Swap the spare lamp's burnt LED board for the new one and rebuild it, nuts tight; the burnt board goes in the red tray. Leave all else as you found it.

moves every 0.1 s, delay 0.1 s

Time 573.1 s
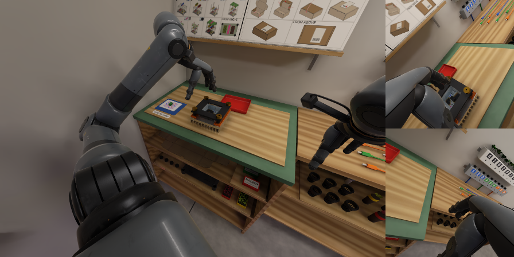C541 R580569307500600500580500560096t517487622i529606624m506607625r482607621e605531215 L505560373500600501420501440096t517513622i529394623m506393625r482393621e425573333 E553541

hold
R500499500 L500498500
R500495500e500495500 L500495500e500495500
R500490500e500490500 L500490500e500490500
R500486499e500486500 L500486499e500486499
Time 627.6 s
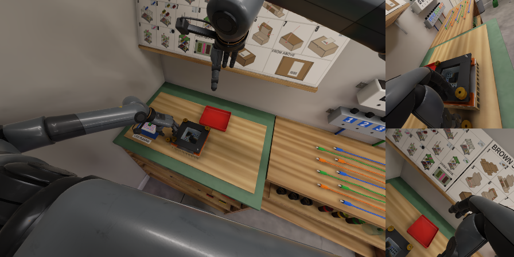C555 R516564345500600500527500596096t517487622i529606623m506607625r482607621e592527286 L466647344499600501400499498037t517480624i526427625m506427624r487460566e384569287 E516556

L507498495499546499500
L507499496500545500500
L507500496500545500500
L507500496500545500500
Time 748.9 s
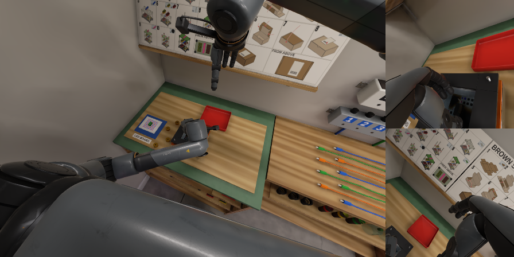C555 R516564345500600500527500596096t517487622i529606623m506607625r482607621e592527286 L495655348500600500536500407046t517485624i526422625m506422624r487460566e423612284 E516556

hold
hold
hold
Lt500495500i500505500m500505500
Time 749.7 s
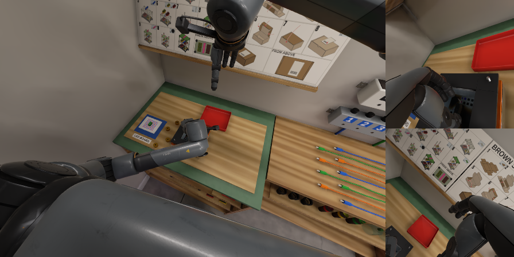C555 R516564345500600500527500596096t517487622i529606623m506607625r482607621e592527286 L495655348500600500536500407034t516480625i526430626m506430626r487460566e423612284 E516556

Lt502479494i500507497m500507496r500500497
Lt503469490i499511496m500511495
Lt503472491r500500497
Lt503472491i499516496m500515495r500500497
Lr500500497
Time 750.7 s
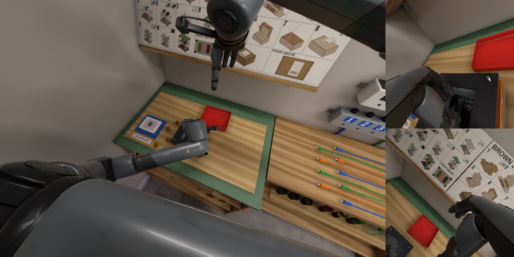C555 R516564345500600500527500596096t517487622i529606623m506607625r482607621e592527286 L495655348500600500536500407031t517477623i526429625m506429624r487459559e423612284 E516556

L500500500m500515495r500499499e487479528
L500500500499500500500e488475530
Le491474529
Le493474527
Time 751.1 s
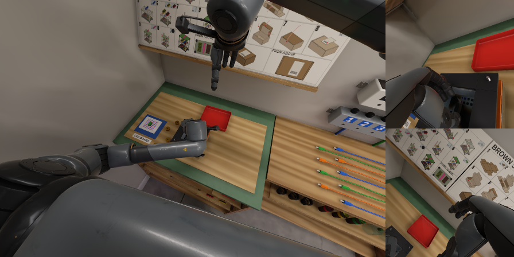C555 R516564345500600500527500596096t517487622i529606623m506607625r482607621e592526286 L495655348500600500536500407031t517477623i526429625m506429624r487458557e418601297 E516556

L499500499e496482518
Le498493507
hold
hold
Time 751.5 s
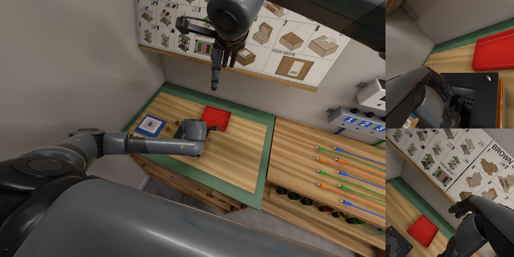C555 R516564345500600500527500596096t517487622i529606623m506607625r482607621e592526286 L495655348500600500536500407031t517477623i526429625m506429624r487458557e416596302 E516556

hold
L501494501
L501488501500500501500
L500484501
L500482500
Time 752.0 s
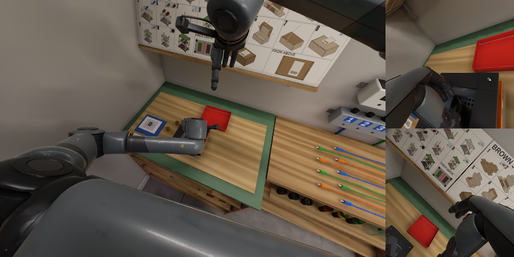C555 R516564345500600500527500596096t517487622i529606623m506607625r482607621e592526286 L495651348499600500536500407031t517477623i526429625m506429624r487458557e416595303 E516556

L500482499
L500483499
L500484500
L502485499e500495505
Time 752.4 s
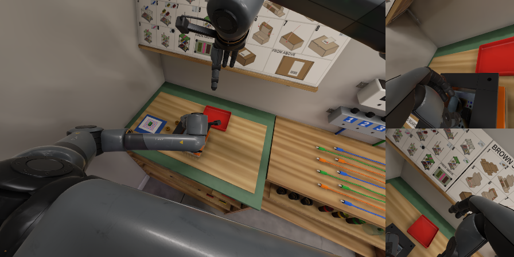C555 R516564345500600500527500596096t517487622i529606623m506607625r482607621e592526286 L495644348500600500536500407031t517477623i526429625m506429624r487458557e416594304 E516556

L507488495
L515491490
L527496483
L537500477
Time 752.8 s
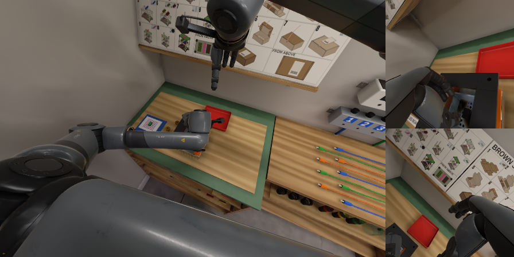C555 R516564345500600500527500596096t517487622i529606623m506607625r482607621e592526286 L500640345499600500536500407031t517477623i526429625m506429624r487458557e422596305 E516556

L542502473e539512503
L544503472e542510502
L544504472e544511498
L542508473e543510494
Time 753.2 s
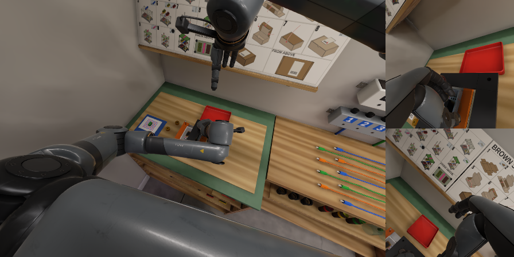C555 R516564345500600500527500596096t517487622i529606623m506607625r482607621e592527286 L518641333499600500536500407031t517477623i526429625m506429624r487458557e440601306 E516556

L537520476e537509491
L532532479500499499500e531509488
L529538481e528508487
L526538483
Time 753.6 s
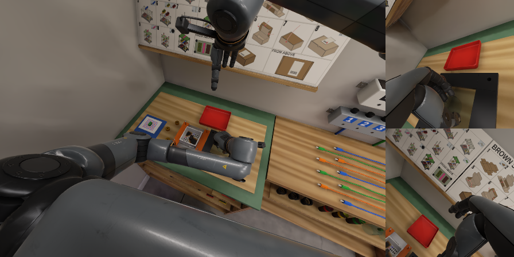C555 R516564345500600500527500596096t517487622i529606623m506607625r482607621e592526286 L534652323499600500537500407031t517477623i526429625m506429624r487458557e456605301 E516556

L520531487
L514522490
L507511495
L502503498
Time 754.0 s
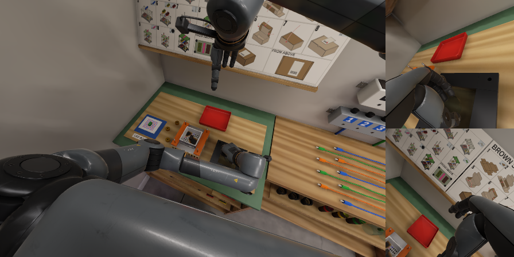C555 R516564345500600500527500596096t517487622i529606623m506607625r482607621e592526286 L543664318500600500537500407031t517477623i526430625m506429624r487458557e463607296 E516556

hold
hold
hold
L500501500
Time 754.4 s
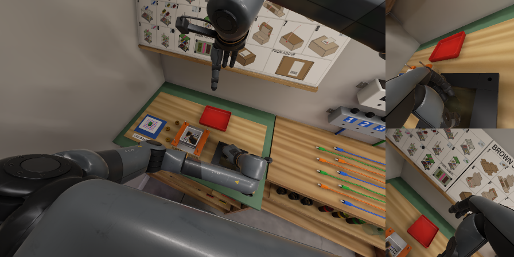C555 R516564345500600500527500596096t517487622i529606623m506607625r482607621e592526286 L543665318500600500537500407031t517477623i526429625m506429624r487458557e463607296 E516556

L500503500
L500505500
L500504500
L501503498
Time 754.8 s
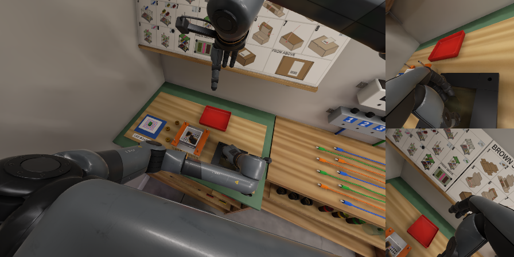C555 R516564345500600500527500596096t517487622i529606623m506607625r482607621e592526286 L543667318500600500537500407031t517477623i526429625m506429624r487458557e463607296 E516556

L502502497
L502502498
L502502498
L501504499
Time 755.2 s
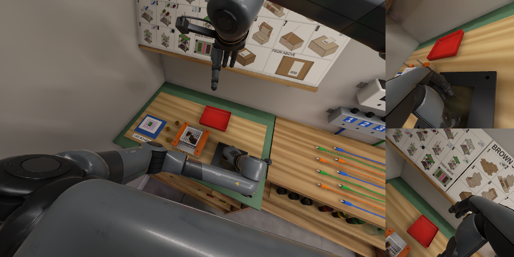C555 R516564345500600500527500596096t517487622i529606623m506607625r482607621e592527286 L544668317500600500537500407031t517477623i526429625m506429624r487458557e464607295 E516556

L500505499
L500505500
L500505500
L500505499
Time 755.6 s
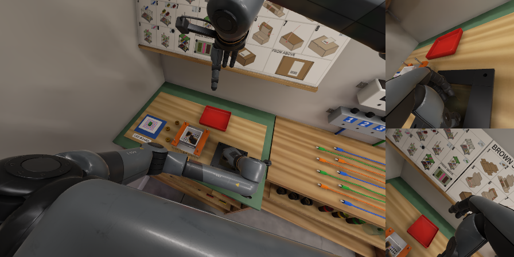C555 R516564345500600500527500596096t517487622i529606623m506607625r482607621e592527286 L544670317500600500537500407031t517477623i526429625m506429624r487458557e464608294 E516556

L500500500
hold
L500500500
hold
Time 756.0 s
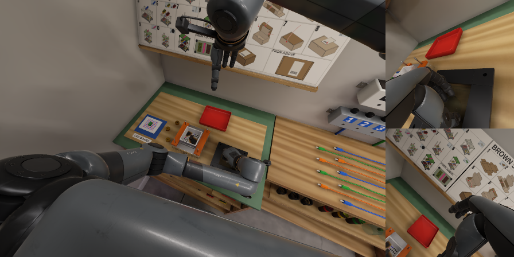C555 R516564345500600500527500596096t517487622i529606623m506607625r482607621e592527286 L544670317500600500537500407031t516477623i526430625m506429624r487458557e464608294 E516556

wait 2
L500499499t503474492i499513497m500514495r500499499
Lt501488498i500506499m500506498
L500499500t500501500i500499500m500500501r500501500
L500498500t500501500m500499500r500501501
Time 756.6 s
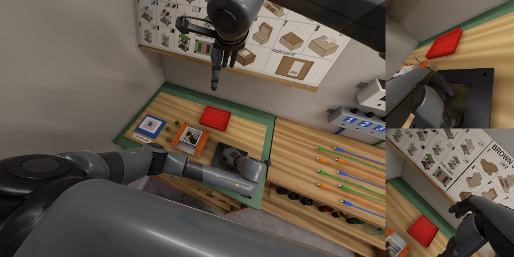C555 R516564345499600500527500596096t517487622i529606623m506607625r482607621e592526286 L544670317500600500537500407033t516478624i526429625m506428625r486457556e464608294 E516556

Lt500501500i500498500m500498500
L500497500t500501500i500498500
L500491500t500503500i500496500m500496500
L500484500t500509500i501491500m500491500r500501504
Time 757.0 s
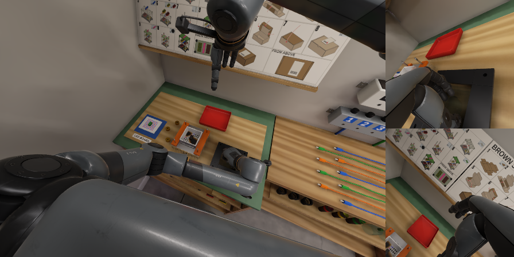C555 R516564345500600500527500596096t517487622i529606623m506607625r482607621e592527286 L544669317500600500537500407037t516480624i526426625m506426625r487458557e464607295 E516556

L499479500t500513500i501487500m500487500r500502506
L498478501t501516500i501484500m500484500r500502506
L491481506500496501500t501517500i502483500m500483500r500500505
L483485511500492501500t500517499i502484499m500483499r500500504
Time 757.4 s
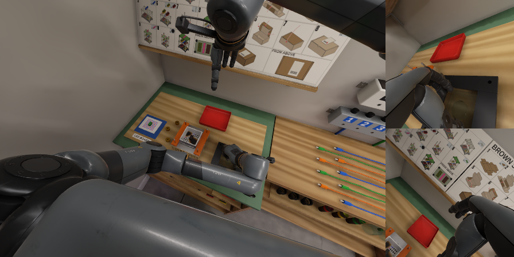C555 R516564345499600500527500596096t517487622i529606623m506607625r482607621e592527286 L543660317500600500537500407069t517496624i528410625m506410625r487460563e462607296 E516556

L476490515500489500500t500514498i501488499m500486500e485500505
L471493519500487500500i501493499m500492500
L472495518500487500500
L476496515500489500500e485493513
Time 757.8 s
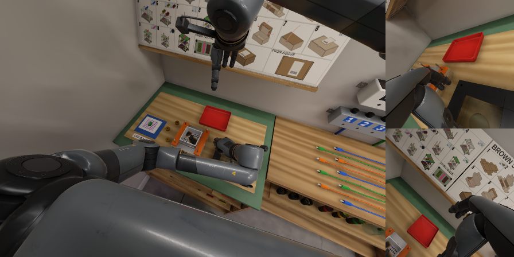C555 R516564345499600500527500596096t517487622i529606623m506607625r482607621e592527286 L532655324500600500553500415096t517512622i529394624m506393625r487460567e455608297 E516556

L475496515500489501500e484474535
L470495519500487501500e482468537
L468496521500486501500e480475526
L468498521500485500500e481483516
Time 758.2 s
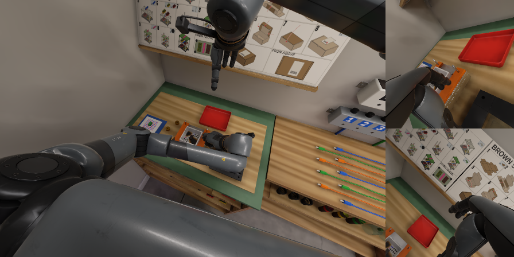C555 R516564345499600500527500596096t517487622i529606623m506607625r482607621e592527286 L520654332500600500568500427096t517512622i529396624m506393625r487460567e447597310 E516556

L467499520500485500500e480488510
L467499520500485501500e480491506
L469500520500486501500e482493503
L471500519500487500500e483494501
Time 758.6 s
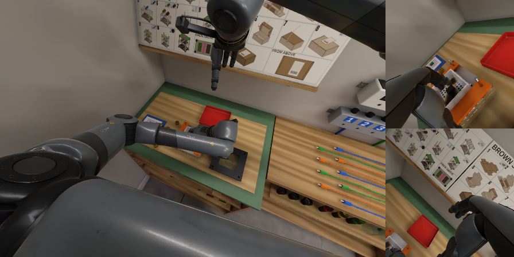C555 R516564345499600500527500596096t517487622i529606623m506607625r482607621e592526286 L506653341500600500583500444096t517512622i529396624m506393625r487460567e438592314 E516556

L474501517500488500500e485494502
L480502512500491500500e490494503
L488501508500495500500e494496502
L495500503
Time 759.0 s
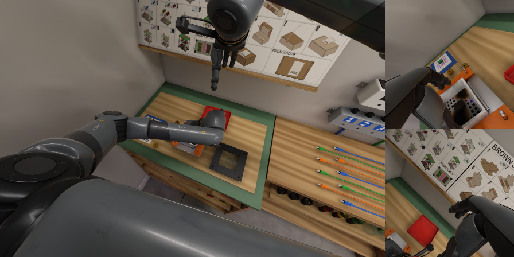C555 R516564345500600500527500596096t517487622i529606623m506607625r482607621e592526286 L495654347500600500591500458096t517512622i529396624m506393625r487460567e433590314 E516556

hold
L500500500500500501500
hold
hold
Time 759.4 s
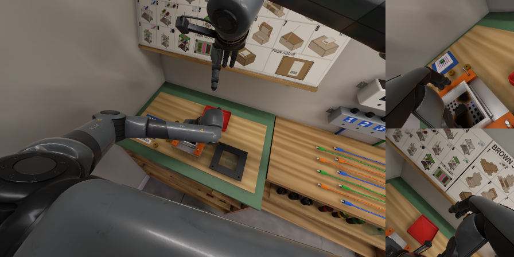C555 R516564345500600500527500596096t517487622i529606623m506607625r482607621e592526286 L494654348500600500591501459096t517512622i529396624m506393625r487460567e433590314 E516556

hold
L501501501
L501502502500499499500
L500503501
L500504500
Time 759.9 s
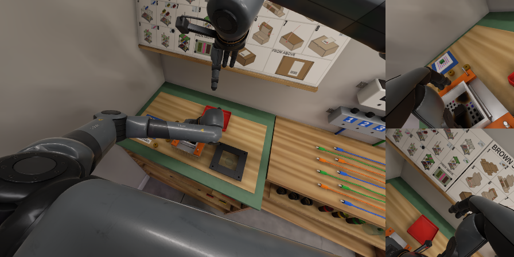C555 R516564345500600500527500596096t517487622i529606623m506607625r482607621e592526286 L495654349500600500592500460096t517512622i529396624m506393625r487460567e433590314 E516556

L500505500
L500504500
L500504499
L500504499
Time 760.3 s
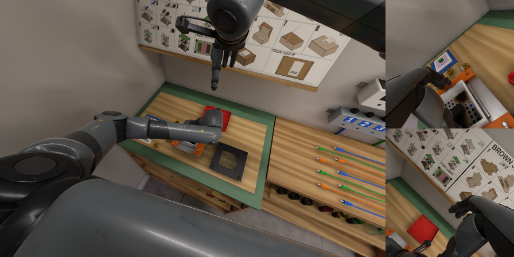C555 R516564345500600500527500596096t517487622i529606623m506607625r482607621e592526286 L495656349500600500592500460096t517512622i529396624m506393625r487460567e434591314 E516556

L500505500
L500505500
L500504500
L500503500
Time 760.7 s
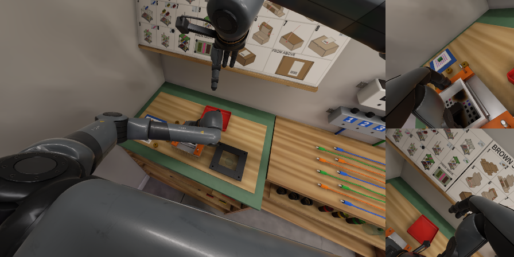C555 R516564345500600500527500596096t517487622i529606623m506607625r482607621e592526286 L495658349500600500592500460096t517512622i529396624m506393625r487460567e434592313 E516556

hold
hold
Lt500499500i500501500m500501499
Lt500494502i499507501m500507500
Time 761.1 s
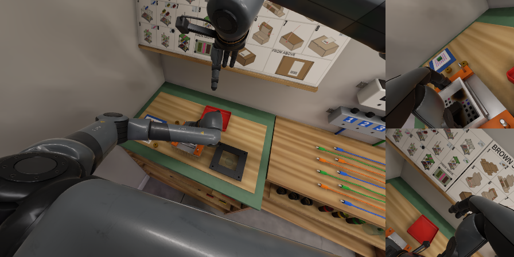C555 R516564345500600500527500596096t517487622i529606623m506607625r482607621e592526286 L495659349500600500592500460096t517512622i529397624m506394625r487460567e434592313 E516556

Lt500489501i499510500m500511499
Lt500494501i500501500m500512500
Lt500496501i500497499m500499500
Lt500492503i500499501m500499501r500500499
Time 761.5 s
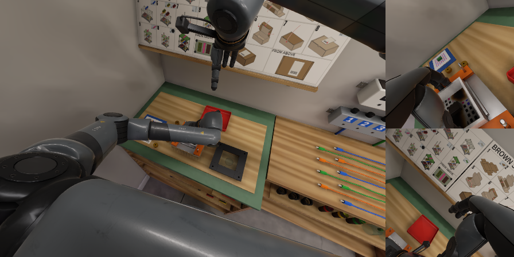C555 R516564345500600500527500596096t517487622i529606623m506607625r482607621e592526286 L495659349500600500592500460092t517509622i528400625m506401624r487460567e434592313 E516556

Lt500488503i500504501m500502500r500500497
Lt500488503m500506501
Lm500506500r500500497
Lt501488502r500500497
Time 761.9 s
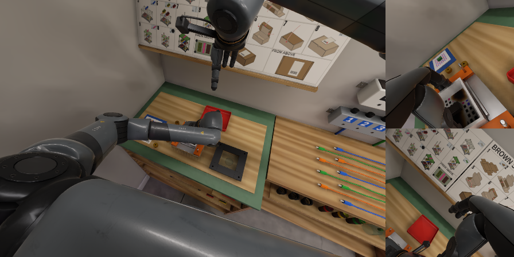C555 R516564345500600500527500596096t517487622i529606623m506607625r482607621e592526286 L495659349500600500592500460091t516508623i528400625m506401625r487460563e434592313 E516556

Li500503501m500504500r500500497
Lt502487503r500500497
hold
Lr500499497
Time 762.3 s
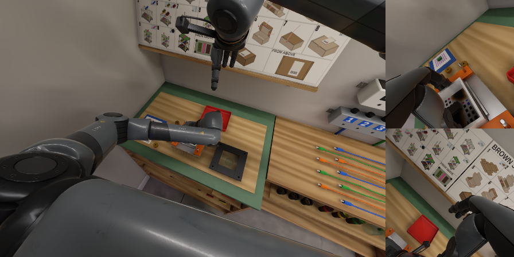C555 R516564345500600500527500596096t517487622i529606623m506607625r482607621e592526286 L495659349500600500591500460091t516508623i528399625m506400625r487460560e434592313 E516556

L500499500
L500492500
L500483500t500489502i500505501r500499499
L500477503500503501500e496490506
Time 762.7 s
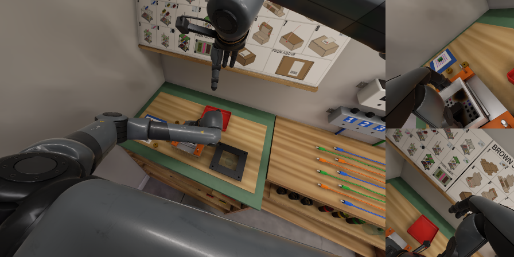C555 R516564345500600500527500596096t517487622i529606623m506607625r482607621e592526286 L495655348500600500592500460091t517507624i529399625m506400625r487459557e433591314 E516556

L500476507500507501500e494485509
L499477519500517500500
L499479532499530500500
L498486542499540500500
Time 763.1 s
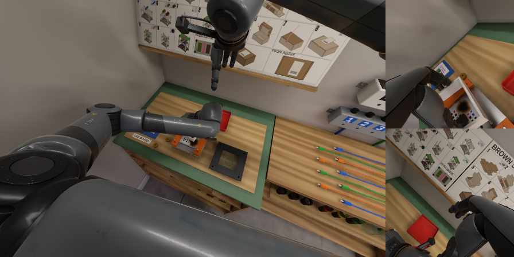C555 R516564345499600500527500596096t517487622i529606623m506607625r482607621e592527286 L494645357500600500577500437091t517507624i528399625m506400625r487458557e428582318 E516556

L498495547500545499500e473468506
L498499549500548499500e474470503
L498500550500548499500e477475500
L498511546500543499500e485486498
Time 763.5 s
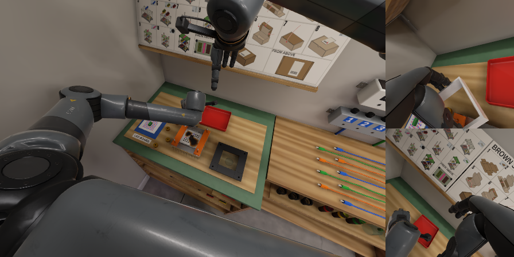C555 R516564345500600500527500596096t517487622i529606623m506607625r482607621e592527286 L494644378499600499517499402091t517507624i528399625m506400625r487458557e418569320 E516556

L499525540501538498500e496497499
L499538531501531498500e505506500
L500544524501523499500
L500540516500515499500
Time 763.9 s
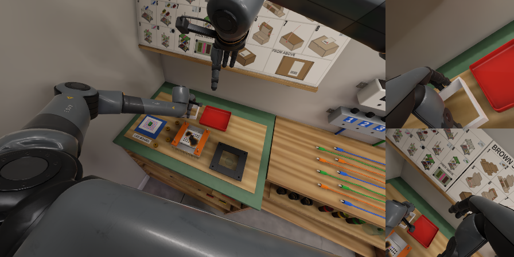C555 R516564345500600500527500596096t517487622i529606623m506607625r482607621e592526286 L493658393499600500470499405091t517507624i529399625m506400625r487458557e421571320 E516556

L500530510500510499500
L500517505501506499500
L500506502
hold
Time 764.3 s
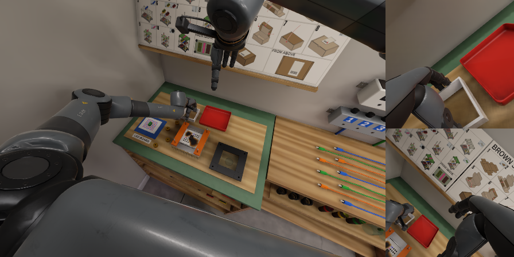C555 R516564345500600500527500596096t517487622i529606623m506607625r482607621e592526286 L493667396500600500460500408091t517507624i529399625m506400625r487458557e425575320 E516556

hold
hold
L500502499
L500504499
L500504500
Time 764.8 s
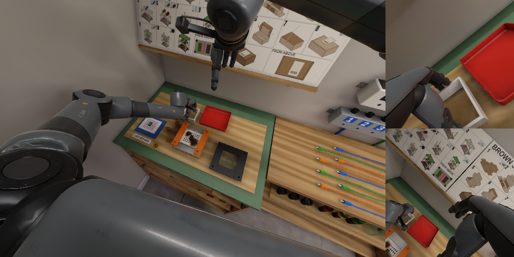C555 R516564345500600500527500596096t517487622i529606623m506607625r482607621e592526286 L493668396500600500460500408091t517507624i528399625m506400625r487458557e425576320 E516556

L500504500
L500500500
hold
hold
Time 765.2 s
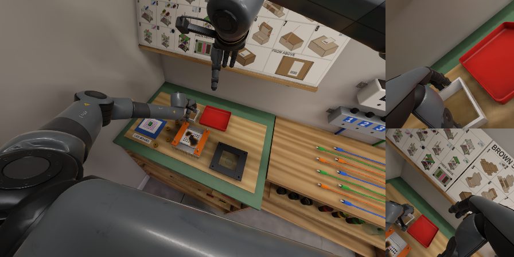C555 R516564345500600500527500596096t517487622i529606623m506607625r482607621e592527286 L493668396500600500460500408091t516507624i528400625m506400625r487458557e425576320 E516556

hold
hold
hold
L500499500t501493502i500504501r500499499
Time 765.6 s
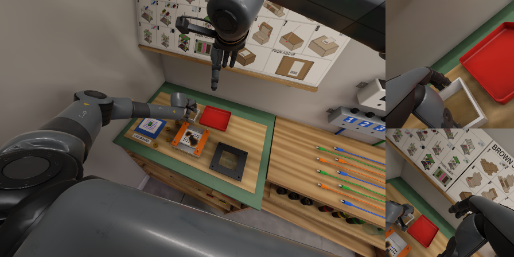C555 R516564345500600500527500596096t517487622i529606623m506607625r482607621e592526286 L493668396500600500460500408091t516507624i528400625m506400625r487458557e425576320 E516556

L500499500t500498500i500501500m500502500r500499500
L500499500t500501500i500499500m500499500r500501500
L500498500i500498500m500498500r500501501
Lt500501500i500498500m500498500
L500497500t500502499i500498499m500497500
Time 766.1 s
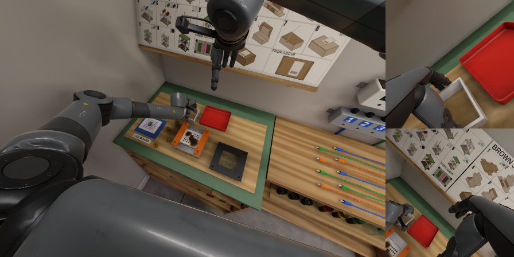C555 R516564345500600500527500596096t517487622i529606623m506607625r482607621e592526286 L493667396500600500460500408094t516509623i529398625m506399625r487458557e425576320 E516556

L500493499t500504499i500497499m500495500r500500501
L500488500r500501505
L500486500t501501500r500501505
L500488500r500501506
